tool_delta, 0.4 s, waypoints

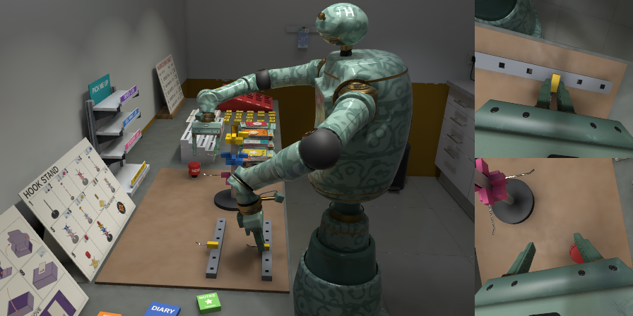R -122 616 1545, -2 90 -43, -100 0 5, 77. L 73 706 1047, 26 97 -2, -7 0 -100, 13. Base. Camera 1549, 0 38 92, 100 0 0

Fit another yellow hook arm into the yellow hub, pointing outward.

R500500500 L506490452500500500487 B500500500
